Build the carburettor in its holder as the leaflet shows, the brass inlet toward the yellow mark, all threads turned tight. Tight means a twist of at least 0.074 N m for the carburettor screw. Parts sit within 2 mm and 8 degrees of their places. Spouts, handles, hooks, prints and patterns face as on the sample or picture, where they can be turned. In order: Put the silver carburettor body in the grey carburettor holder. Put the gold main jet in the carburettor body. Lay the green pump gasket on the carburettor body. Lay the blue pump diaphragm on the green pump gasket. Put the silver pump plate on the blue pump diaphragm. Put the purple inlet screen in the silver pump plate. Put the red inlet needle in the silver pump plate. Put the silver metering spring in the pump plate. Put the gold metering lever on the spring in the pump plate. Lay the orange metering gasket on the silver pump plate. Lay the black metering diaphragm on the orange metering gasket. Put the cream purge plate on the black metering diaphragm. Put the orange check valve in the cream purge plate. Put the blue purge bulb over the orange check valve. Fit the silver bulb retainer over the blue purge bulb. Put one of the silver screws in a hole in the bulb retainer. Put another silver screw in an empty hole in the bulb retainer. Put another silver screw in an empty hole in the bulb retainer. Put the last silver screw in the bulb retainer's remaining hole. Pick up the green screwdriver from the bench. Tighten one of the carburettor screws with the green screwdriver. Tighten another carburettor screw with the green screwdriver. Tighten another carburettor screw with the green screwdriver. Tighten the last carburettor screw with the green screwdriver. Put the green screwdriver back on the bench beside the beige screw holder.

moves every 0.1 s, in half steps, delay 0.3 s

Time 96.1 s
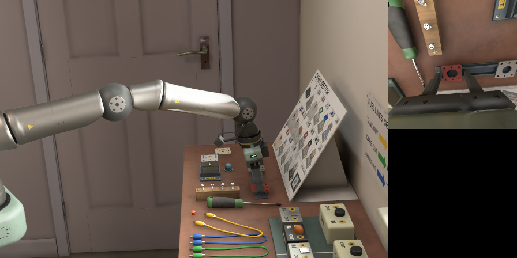C521 R537711673517599500500500600059e442635649

hold
R501500498
hold
hold
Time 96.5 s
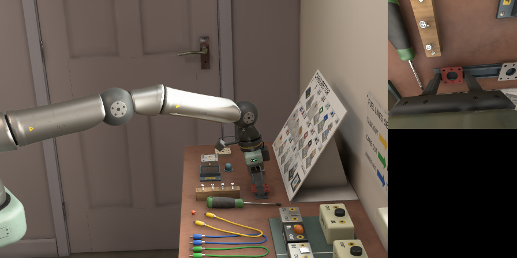C521 R538714673517599500500500600059e442638649

R500500500500500500490
hold
hold
hold
hold
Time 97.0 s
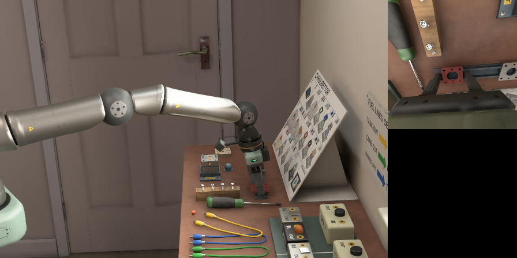C521 R538714672517599500500500600059e442638649

hold
R497484503
R489468507
R469462527
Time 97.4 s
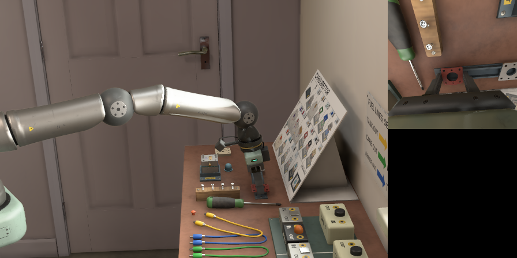C521 R538714672517599500500500600050e442638649

R451464548
R440464559
R438468561
R437470562
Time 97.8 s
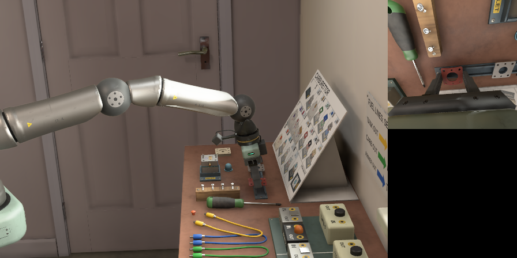C521 R535709675517599500501500600050e440629651

R438470565
R438468565
R439470563
R440478561
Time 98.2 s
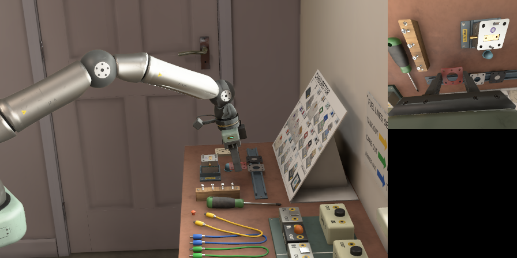C521 R521701689517598500500500600050e431613659

R444488554
R464508536
R486524514
R497522503
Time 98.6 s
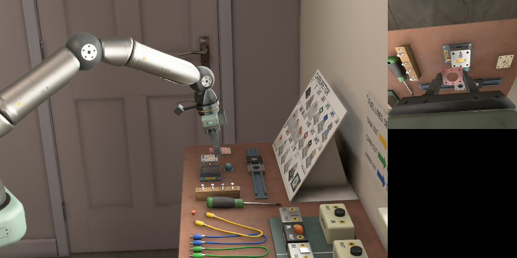C521 R507695703517598500500500600050e422604667

hold
hold
hold
hold
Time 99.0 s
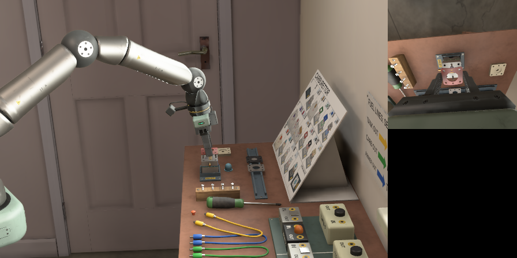C521 R503698708517599500501500600050e419603670

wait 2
R500506500
R500514500
R500516500
R500512500
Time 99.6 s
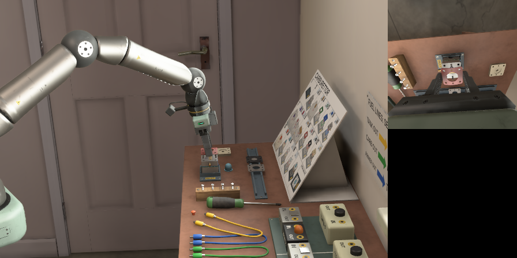C521 R503698708517599500500500600050e419603670

R500510500
R500512500
hold
hold
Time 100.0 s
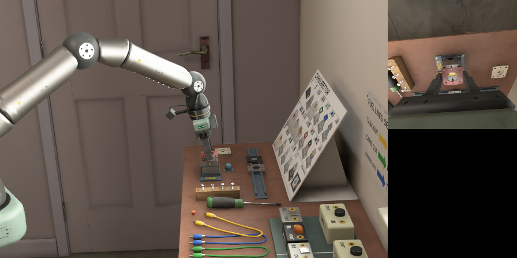C521 R503701708517599500500500600050e420605670

hold
R500500500500500500508
hold
hold
